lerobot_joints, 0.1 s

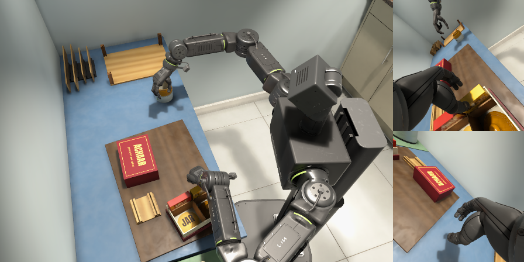R joints 104 74 -102 89 109 -57 -18, 542 -379 186, -4 8 -100, 87 50 0, 36, tips 12 15 105, 20 63 106, 5 64 106, -9 34 55, -18 32 50. L joints 91 49 -93 133 69 -54 30, 399 44 143, 2 -1 -100, -51 86 -2, 35, tips 13 -15 105, 20 -64 106, 5 -63 106, -8 -33 56, -17 -33 50. Torso joints 709. Base. Camera 430 589 1163, -2 -61 -79, -100 3 0
{"right_j1.pos": 104.3, "right_j2.pos": 73.9, "right_j3.pos": -102.0, "right_j4.pos": 89.2, "right_j5.pos": 109.2, "right_j6.pos": -57.4, "right_j7.pos": -17.6, "right_grip.pos": 44, "right_thumb_x.pos": 12.3, "right_thumb_y.pos": 15.0, "right_thumb_z.pos": 104.9, "right_index_x.pos": 19.7, "right_index_y.pos": 63.0, "right_index_z.pos": 105.5, "right_middle_x.pos": 5.3, "right_middle_y.pos": 63.6, "right_middle_z.pos": 105.5, "right_ring_x.pos": -8.5, "right_ring_y.pos": 33.6, "right_ring_z.pos": 55.4, "right_little_x.pos": -17.9, "right_little_y.pos": 32.4, "right_little_z.pos": 50.2, "left_j1.pos": 90.9, "left_j2.pos": 49.1, "left_j3.pos": -93.3, "left_j4.pos": 132.8, "left_j5.pos": 69.5, "left_j6.pos": -53.7, "left_j7.pos": 30.4, "left_grip.pos": 44, "left_thumb_x.pos": 12.6, "left_thumb_y.pos": -15.5, "left_thumb_z.pos": 104.8, "left_index_x.pos": 19.5, "left_index_y.pos": -63.7, "left_index_z.pos": 105.9, "left_middle_x.pos": 5.4, "left_middle_y.pos": -63.2, "left_middle_z.pos": 105.7, "left_ring_x.pos": -8.0, "left_ring_y.pos": -33.4, "left_ring_z.pos": 55.5, "left_little_x.pos": -17.5, "left_little_y.pos": -33.0, "left_little_z.pos": 49.7, "t1.pos": 709.4, "forward.pos": 0.0, "left.pos": 0.0, "turn_left.pos": 0.0}

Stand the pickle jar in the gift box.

{"right_j1.pos": 104.3, "right_j2.pos": 73.9, "right_j3.pos": -102.0, "right_j4.pos": 89.1, "right_j5.pos": 109.2, "right_j6.pos": -57.4, "right_j7.pos": -17.6, "right_grip.pos": 52, "right_thumb_x.pos": 12.2, "right_thumb_y.pos": 10.0, "right_thumb_z.pos": 105.9, "right_index_x.pos": 19.7, "right_index_y.pos": 71.0, "right_index_z.pos": 105.5, "right_middle_x.pos": 5.3, "right_middle_y.pos": 66.6, "right_middle_z.pos": 105.5, "right_ring_x.pos": -8.5, "right_ring_y.pos": 33.6, "right_ring_z.pos": 56.4, "right_little_x.pos": -17.4, "right_little_y.pos": 32.5, "right_little_z.pos": 49.9, "left_j1.pos": 90.8, "left_j2.pos": 49.1, "left_j3.pos": -93.3, "left_j4.pos": 132.8, "left_j5.pos": 69.5, "left_j6.pos": -53.7, "left_j7.pos": 30.4, "left_grip.pos": 44, "left_thumb_x.pos": 12.4, "left_thumb_y.pos": -15.6, "left_thumb_z.pos": 104.8, "left_index_x.pos": 19.5, "left_index_y.pos": -63.6, "left_index_z.pos": 105.8, "left_middle_x.pos": 5.4, "left_middle_y.pos": -63.2, "left_middle_z.pos": 105.7, "left_ring_x.pos": -8.0, "left_ring_y.pos": -33.4, "left_ring_z.pos": 55.6, "left_little_x.pos": -18.2, "left_little_y.pos": -33.0, "left_little_z.pos": 49.1, "t1.pos": 709.4, "forward.pos": 0.1, "left.pos": 0.0, "turn_left.pos": 0.0}
